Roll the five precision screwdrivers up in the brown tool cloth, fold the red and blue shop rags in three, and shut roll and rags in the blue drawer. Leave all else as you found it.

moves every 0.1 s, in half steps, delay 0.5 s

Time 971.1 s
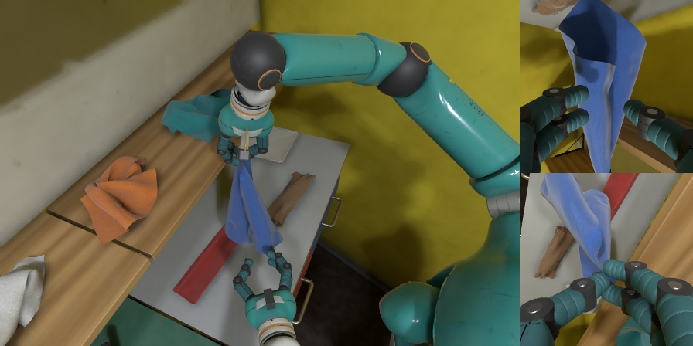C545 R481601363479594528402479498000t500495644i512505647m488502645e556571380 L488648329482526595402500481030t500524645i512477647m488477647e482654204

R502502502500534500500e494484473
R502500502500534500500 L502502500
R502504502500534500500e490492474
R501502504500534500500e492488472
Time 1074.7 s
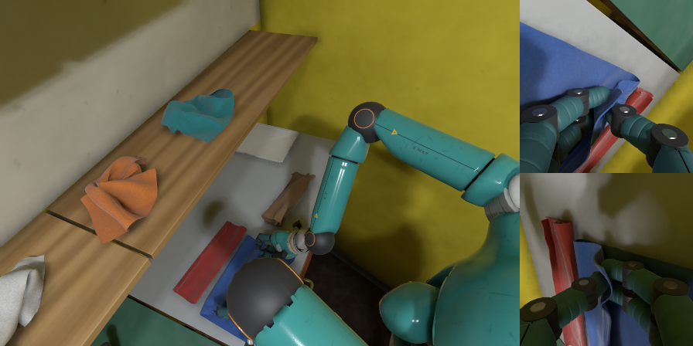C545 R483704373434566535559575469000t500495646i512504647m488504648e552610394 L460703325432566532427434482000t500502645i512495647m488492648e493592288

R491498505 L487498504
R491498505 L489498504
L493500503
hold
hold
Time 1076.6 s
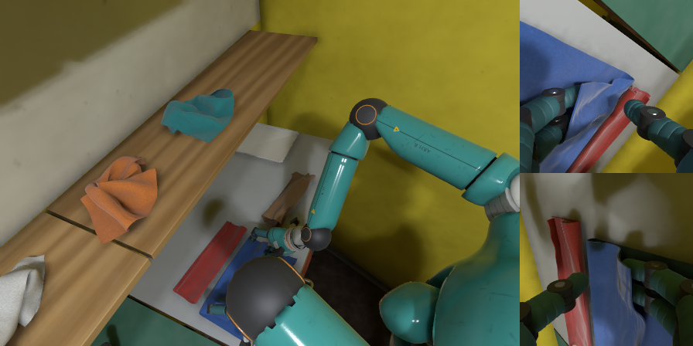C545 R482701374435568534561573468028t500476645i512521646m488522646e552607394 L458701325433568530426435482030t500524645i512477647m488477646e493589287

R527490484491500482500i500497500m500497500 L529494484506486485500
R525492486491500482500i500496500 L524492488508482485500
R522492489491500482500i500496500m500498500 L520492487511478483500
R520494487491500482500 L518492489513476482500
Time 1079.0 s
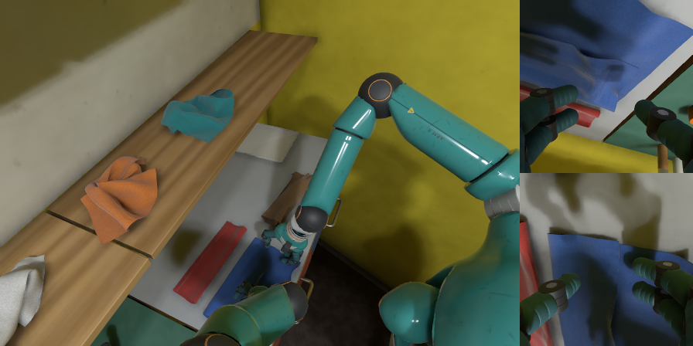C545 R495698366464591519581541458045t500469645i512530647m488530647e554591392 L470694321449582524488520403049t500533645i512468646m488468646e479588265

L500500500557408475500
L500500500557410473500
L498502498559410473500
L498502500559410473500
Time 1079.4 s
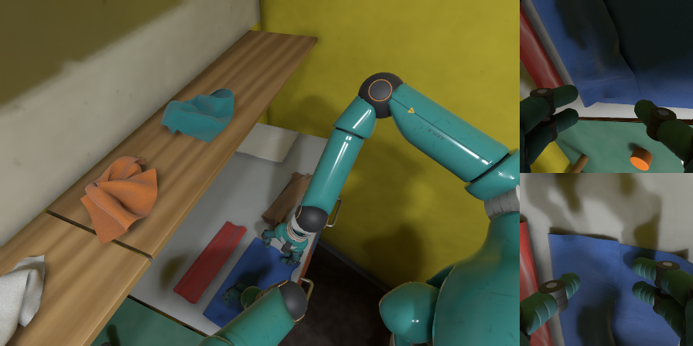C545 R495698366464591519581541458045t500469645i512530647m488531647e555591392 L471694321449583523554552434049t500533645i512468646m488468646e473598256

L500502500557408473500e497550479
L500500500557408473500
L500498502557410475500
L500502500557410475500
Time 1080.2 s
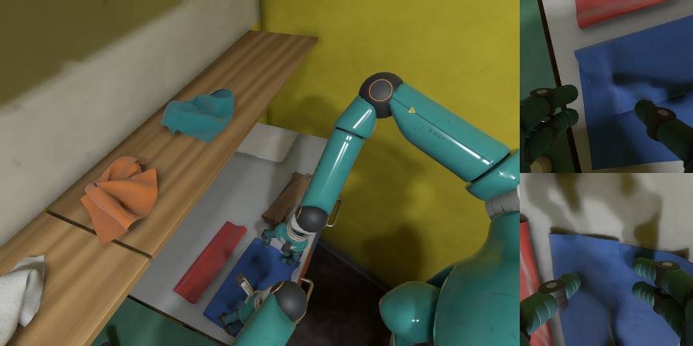C545 R495698366464591519581541458045t500469645i512530647m488531647e555591391 L470694321449583523563518576049t500533645i512468646m488468646e469620244

L500502500557410475500
L500500500552414476500
R496500499497500495500 L500502502530444478500
R494502499494502489500 L497506506507476481500
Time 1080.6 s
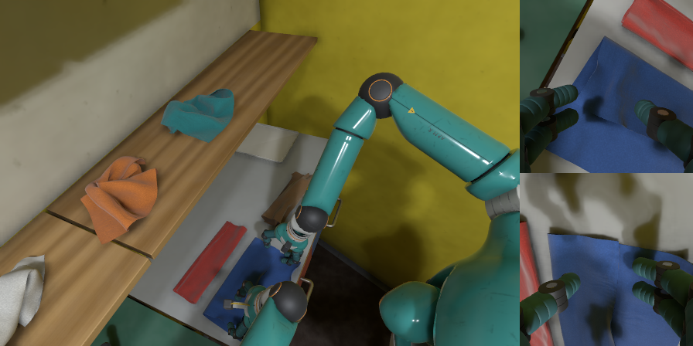C545 R495698366464591519581541458045t500469645i512530647m488531647e555591391 L470694321449583523500473596049t500533645i512468646m488468646e470633240

R488502496492502485500e485490481 L496508512494492477500
R486502496491502482500e483494481 L496510514490494472500
R485504496489504482500 L496510514489494470500
R486504496489504480500 L496510514489494470500
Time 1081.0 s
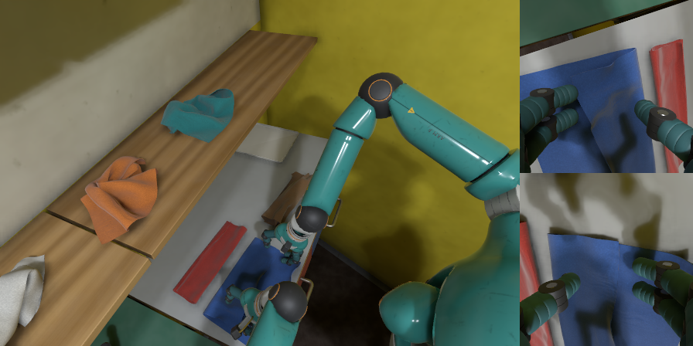C545 R495698366464591519581540458045t500469645i512530647m488531647e554591391 L471694321450583523440447560049t500533645i512468646m488468646e473646238

R487502494489504480500 L496510515487492470500
R486502496487504480500 L496510515487492470500
R485504496487504480500 L496510514489492470500
R486506496489502480500 L496512512490494472500
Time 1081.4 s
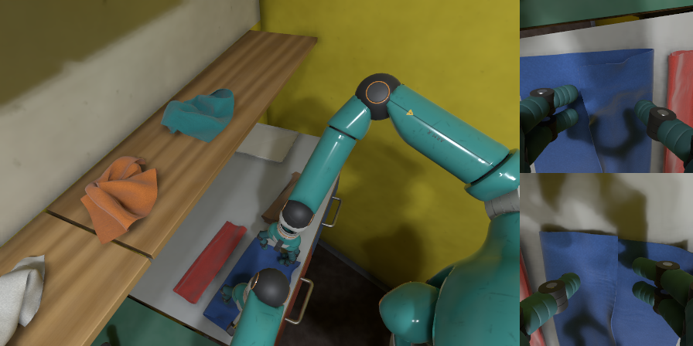C545 R493698366475596514584528454045t500469645i512530647m488531647e552590388 L470696323464592516427462557049t500533645i512468646m488468646e474647241

R489504494492502485500 L496510510492496476500
R492500497493502491500 L497506508495496483500
L499502504497498491500
hold
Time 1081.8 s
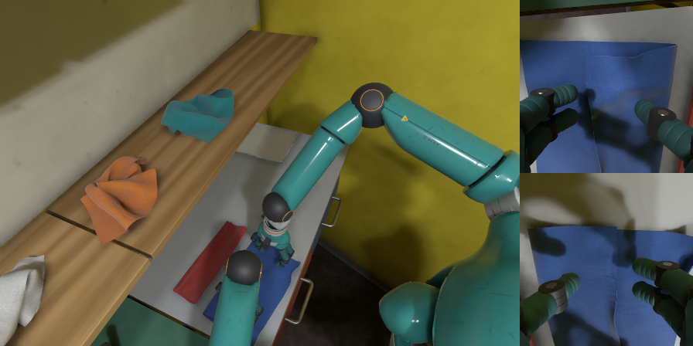C545 R491699365491599505586511449045t500469645i512530647m488531647e550594388 L470698326485599505418485555049t500533645i512468646m488468646e475646248

hold
hold
R500508500 L500508500
R500514500 L500514500
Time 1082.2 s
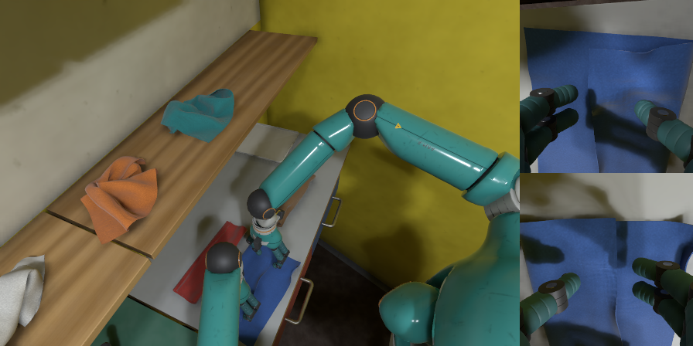C545 R489700363501600499585499448045t500469645i512530647m488531647e547600387 L469700328501600500415501552049t500533645i512468646m488468646e476646254

R500518500500500498500 L500518500
R500516502e493506493 L500516500
R500516500 L500516500
R498512500 L500514500
R500510500 L500510500
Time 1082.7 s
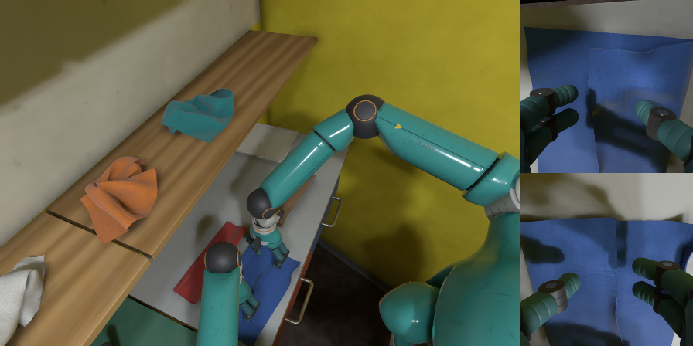C545 R489700363500600499585499448045t500469645i512530647m488531647e547601387 L469700328501600500415501552049t500533645i512468646m488468646e476646254

hold
hold
hold
hold
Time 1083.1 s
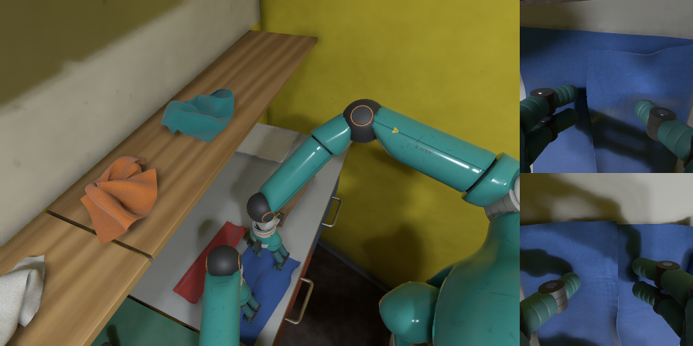C545 R489704364501600500585499448045t500469645i512530647m488531647e546603386 L469704328501600500415501553049t500533645i512468646m488468646e477648254

R500502500 L500502500
hold
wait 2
L500502500
hold
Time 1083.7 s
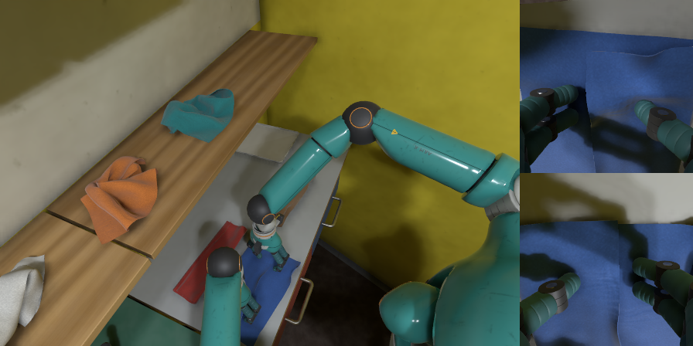C545 R489705363501600500585499448045t500469645i512530647m488531647e546604386 L469705328501600500415501552049t500533645i512468646m488468646e477648254

R500502500 L500502500
Rt500499501
hold
Lm500499500
hold
L500504502
hold
L500504500i500499501m500499501
hold
Rt500499500
hold
R500504500500500500500
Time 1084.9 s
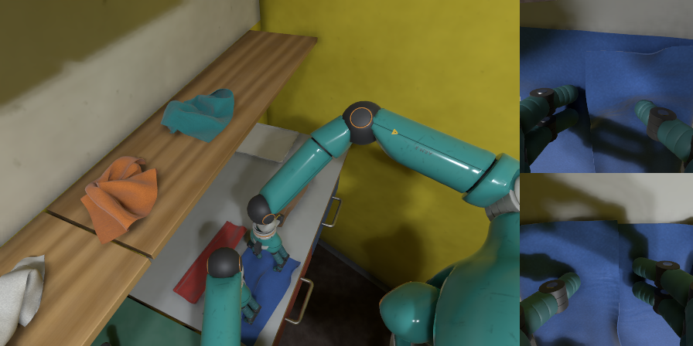C545 R489705363501600500585499448045t500468646i512530647m488531647e546604386 L469706328501600500415501552049t500533645i512468646m488468646e477648254

R500504500502500502500
R502504500501500504500
hold
Li500498500
Ri500501500 Lm500498500
hold
Rt500496500i500506500m500505500 Lt500505500i500494500m500494500
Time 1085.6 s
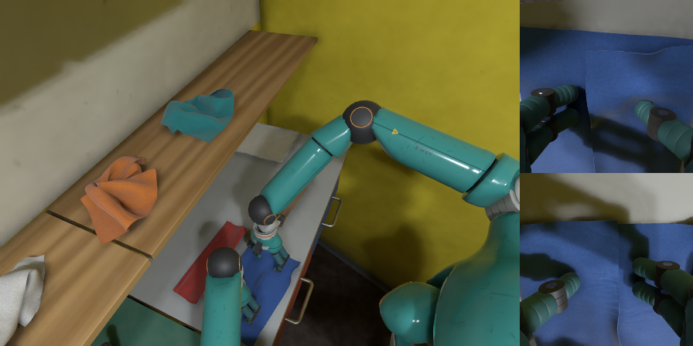C545 R489705363500600501585501448045t500468646i512530647m488530647e546603386 L469706328501600500415501552049t500533645i512468647m488468647e477648254

R498504502502500500500t500488499i500513500m500512499 L498504502t500515500i500484500m500484500
R495504503t500487499i500515500m500514499 L495504503t500522499i500477499m500477499
R493504503t500489499i500514500m500513500 L493504503t500521499i500477499m500477499
R493502503t500498500i500510500m500509500 L493504503t500515498i500483498m500483498
R495502503t500502501 L493504503t500508499m500490499
R495502503t500506501i500497501m500497501 L493502503t500498500i500497500m500497500
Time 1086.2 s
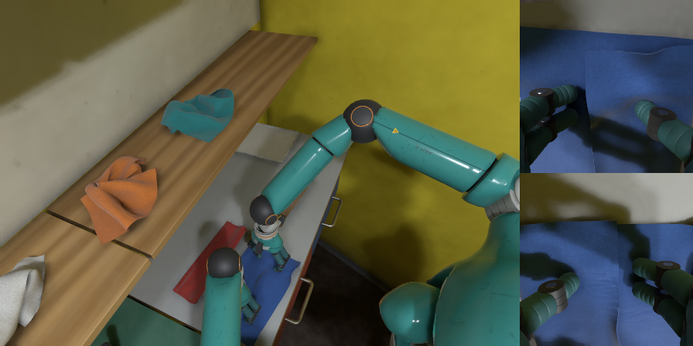C545 R489705363499600500585501448046t500467646i512531646m488531647e546603386 L469706328501600500415501552050t500534645i512467646m488467646e477648254

R495502503t500510499i500490500m500490500 L493500503t500486502i500509502m500509502
R496502501t500513498i500485499m500485499 L493502503t500480501i500515502m500515502
R496504501t500511498i500486499m500487499 L493502503t500481500i500516501m500516501
Rt500493501i500503501m500503501 L493504503
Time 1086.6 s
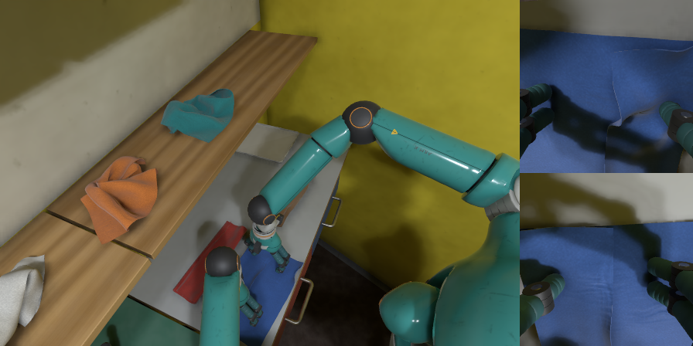C545 R488705364499600501585501448072t500455645i512544646m488545646e545604386 L468706329501600500415501552096t500557645i512444646m488444646e477648255

Ri500509501 L493504503m500507500
Ri500511501m500509501 L495504503t500497500i500504500m500505500
Ri500508501m500507501 L495504503t500494499i500508499m500509499
Ri500506501m500506500 Lt500496500i500507500m500508500
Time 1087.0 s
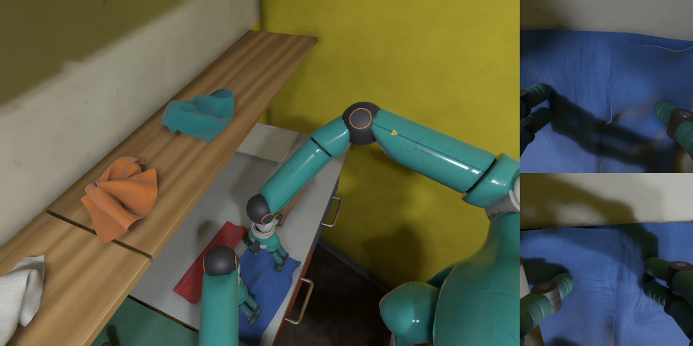C545 R487705365499600501585501448055t500465644i512537646m488538646e545604386 L467706329501600500415501553084t500547646i512447646m488447647e477648256

Rm500505500
Lt500499500i500504500m500504500
Ri500503500m500501500 Lt500499500
Ri500502500m500498500 Li500502500
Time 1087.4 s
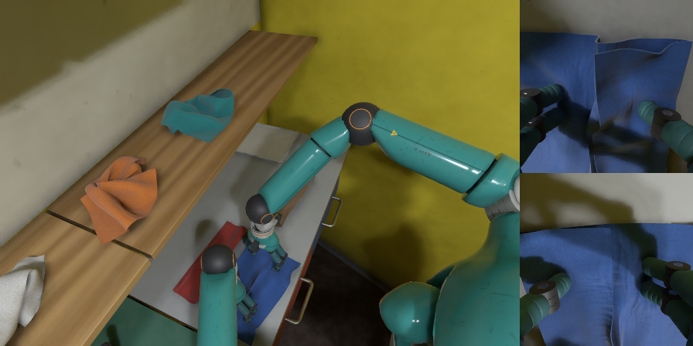C545 R487705365499600501585502448062t500460645i512539646m488538646e545604386 L466706330501600499415501552062t500536645i512457647m488456647e478647257

Rm500497500
Rm500497500
Ri500501501m500497500
Rm500497500 Lt500501500
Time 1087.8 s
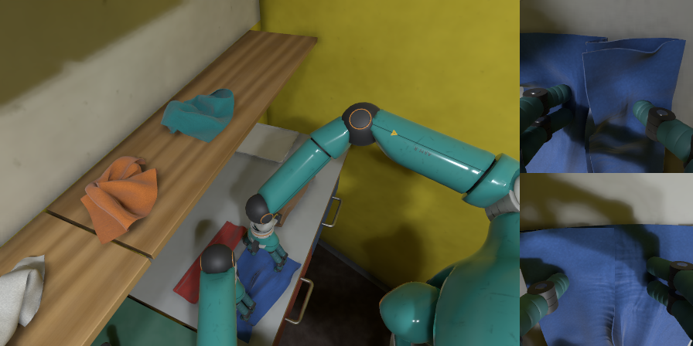C545 R487705365499600501585501448067t500459645i512542647m488544647e545604386 L466706330501600499415501552052t500532645i512463646m488463646e478647257

Rm500497500
Rm500498500
Ri500501500m500501500
Rm500501500
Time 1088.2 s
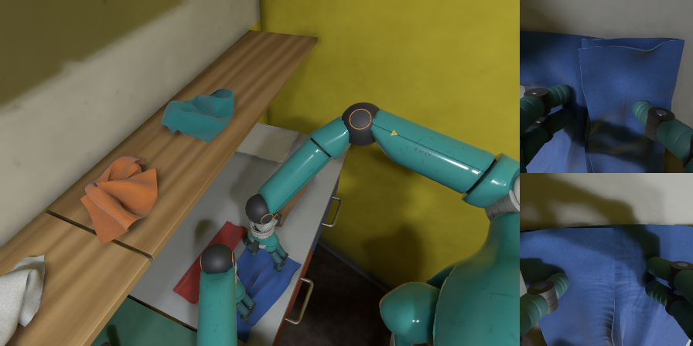C545 R487705365499600501585501448066t500459645i512542647m488541647e545604386 L466706330501600499415501553051t500531645i512464646m488464646e478647257

Ri500500501 Lt500500501m500500501
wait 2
Lm500501500
Ri500499500
L500502500503500507500
L502498498510500516500t500502500i500501500m500502500
Ri500499500 L502496498513500522500t500503500
L503494496514500525500t500503500i500502500
L505496495513500518500
L511500492507500509500
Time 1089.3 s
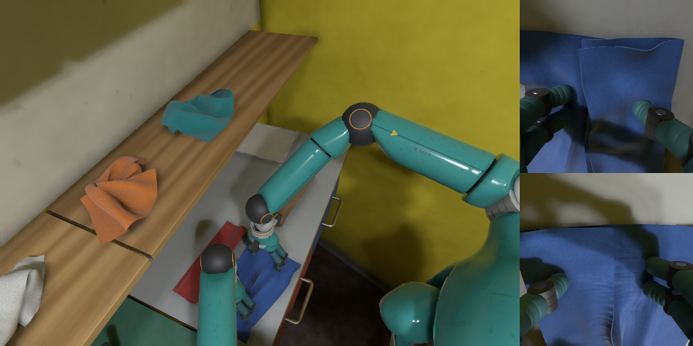C545 R487705365499600501585501448065t500459645i512541647m488540647e545604386 L466706330501600500415501552051t500532646i512464646m488464646e478647257

L516502490
Ri500498500 L518502491m500500501
L516502490i500499501
L516502490
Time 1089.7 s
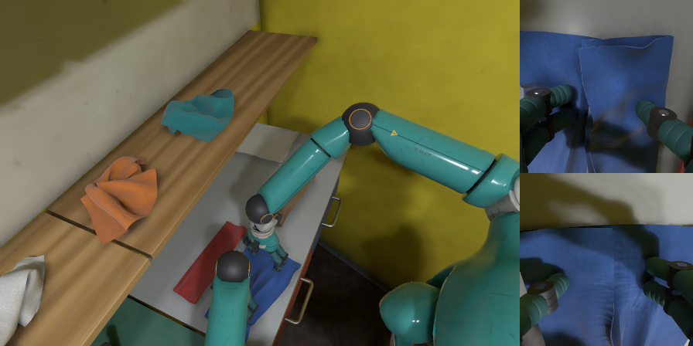C545 R487705365499600501585501448065t500459645i512541646m488540647e545604386 L466704330486599509416483552052t500534646i512465646m488465646e476648251

L511502492m500498500
Li500499500
hold
L500502500m500498500
